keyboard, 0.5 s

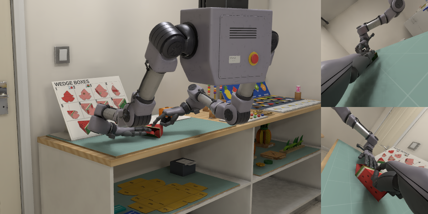R 19 461 2055, -40 91 -9, -89 -41 -20, 0, tips 32 78 95, 26 110 121, 5 41 64, -11 37 59, -27 36 54. L -119 514 1957, 38 87 32, -74 50 -45, 28, tips 56 -104 74, 30 -144 96, 5 -150 105, -20 -143 99, -44 -122 85. Base. Camera 1297, 0 17 99, 100 0 0

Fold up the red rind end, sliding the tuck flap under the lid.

L> a8 r20 s6 k4 e1 j2 x1 middle 0 -2 -1
